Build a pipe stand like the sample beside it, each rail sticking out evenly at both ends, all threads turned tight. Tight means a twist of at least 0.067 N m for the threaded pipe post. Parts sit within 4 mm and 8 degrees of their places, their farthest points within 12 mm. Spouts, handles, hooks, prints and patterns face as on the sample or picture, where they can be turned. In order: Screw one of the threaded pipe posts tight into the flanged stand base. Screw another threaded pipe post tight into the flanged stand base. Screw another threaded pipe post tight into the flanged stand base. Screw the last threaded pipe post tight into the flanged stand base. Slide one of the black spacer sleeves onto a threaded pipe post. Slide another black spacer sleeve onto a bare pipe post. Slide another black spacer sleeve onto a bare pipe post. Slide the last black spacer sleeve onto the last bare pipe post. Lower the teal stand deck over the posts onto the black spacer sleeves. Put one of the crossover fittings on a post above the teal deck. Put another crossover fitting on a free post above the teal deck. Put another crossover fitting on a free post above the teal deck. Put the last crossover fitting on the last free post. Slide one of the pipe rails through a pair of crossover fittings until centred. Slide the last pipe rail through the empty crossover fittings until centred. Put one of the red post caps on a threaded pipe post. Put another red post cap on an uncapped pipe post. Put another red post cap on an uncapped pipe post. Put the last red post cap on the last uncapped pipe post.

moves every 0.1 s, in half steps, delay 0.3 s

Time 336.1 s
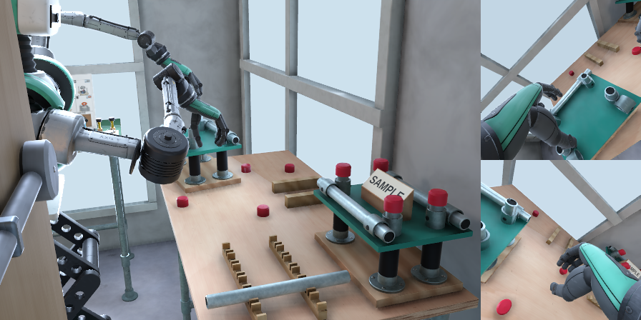C518 R477590567500600500594500533036t515521625i521573626m504573626r488573622l472575610e462572479 L452569636501600501401501485087t515504624i524402625m506402625r490459566l479461559e348500626

hold
hold
hold
hold
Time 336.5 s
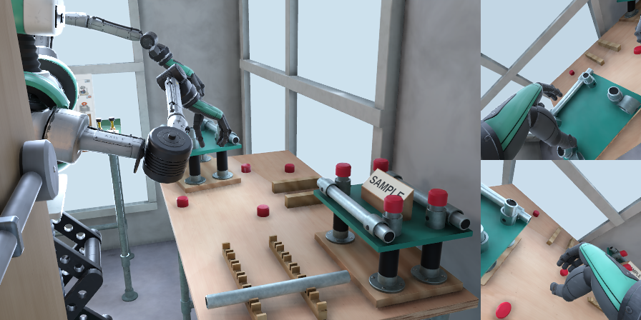C518 R478591568500600499594501533036t515521625i521573626m504573626r488573622l472575610e463572479 L453570637501600500401501485087t515504624i524402625m506402625r490459566l479461559e348500627

hold
R501500494500498500500t500501500i500499500m500499500r500499500l500499500
R506504473500492500500
R516510448500482500500
